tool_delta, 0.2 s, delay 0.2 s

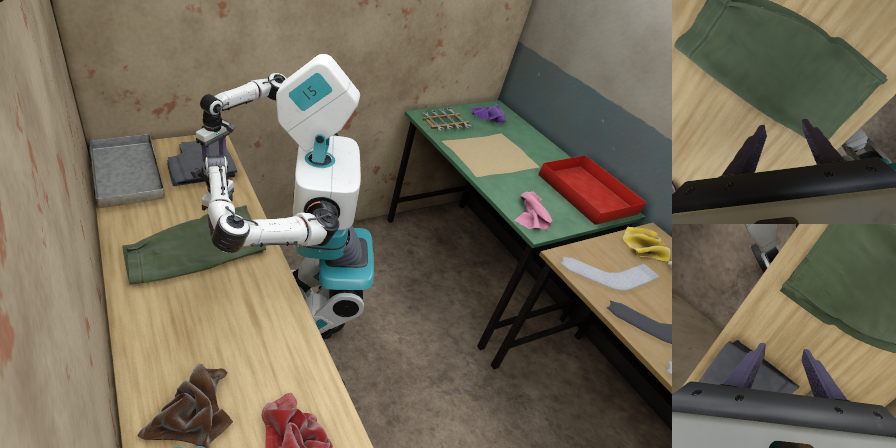R -346 1173 1642, 1 100 1, -58 1 -81, 68. L -268 1185 1292, 0 100 0, 32 0 95, 67. Base. Camera 2134, 7 66 75, 99 -11 0

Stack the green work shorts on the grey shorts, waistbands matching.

R531567511499500520500 L505478512501500532503 B500500500
